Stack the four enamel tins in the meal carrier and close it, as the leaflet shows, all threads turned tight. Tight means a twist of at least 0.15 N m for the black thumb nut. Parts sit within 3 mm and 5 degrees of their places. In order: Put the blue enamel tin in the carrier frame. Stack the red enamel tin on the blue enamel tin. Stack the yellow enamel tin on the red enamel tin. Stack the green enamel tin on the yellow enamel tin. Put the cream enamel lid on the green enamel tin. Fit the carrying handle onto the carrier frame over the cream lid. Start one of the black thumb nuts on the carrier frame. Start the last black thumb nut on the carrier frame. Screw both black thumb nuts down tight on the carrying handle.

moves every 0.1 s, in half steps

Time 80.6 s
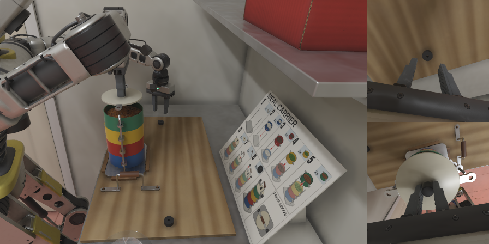C531 R455580434500600500508500400021e465525362 L480628499500600500411500546042e413561522

hold
R500500500
R500506500
R500510500
R500512500
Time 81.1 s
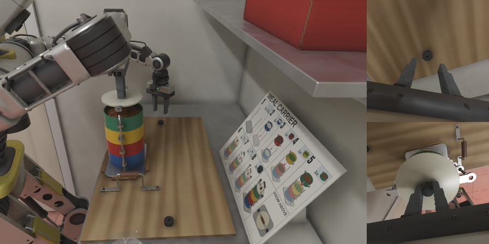C531 R455581434500600500508500400021e465525362 L480628499500600500411500546042e413561522

R500510500
R500510500
R500510500
R500510500
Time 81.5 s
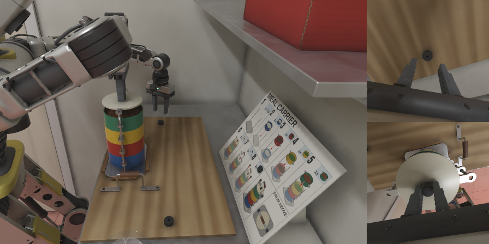C531 R455583434500600500508500400021e466526362 L480628499500600500411500546042e413561522

R500510500
R498510501
R498510501
R500512500
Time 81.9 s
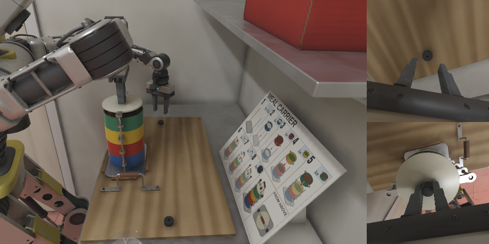C531 R455586434500600500508500400021e466527363 L480628499500600500411500546042e413561522

R500512500
R500510500
R500510500e498498501
R500510500
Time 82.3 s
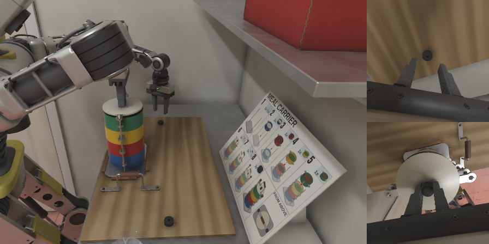C531 R455589434500600500508500400021e467528363 L480628499500600500411500546042e413562522

R500510500
R500510500
R500508500
hold
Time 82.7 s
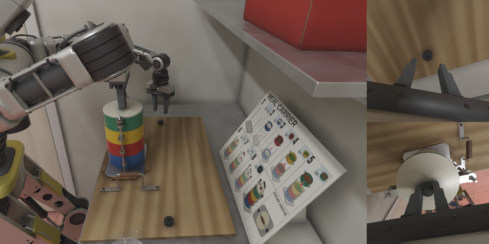C531 R455590434500600500508500400021e467528363 L480628499500600500411500546042e413562522

hold
R500500500500500500519
hold
hold
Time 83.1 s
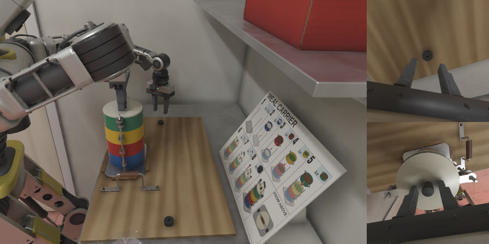C531 R455590434500600500508500400040e467528363 L480628499500600500411500546042e413562522

hold
R501496497
R504468489
R509442478
R519448460
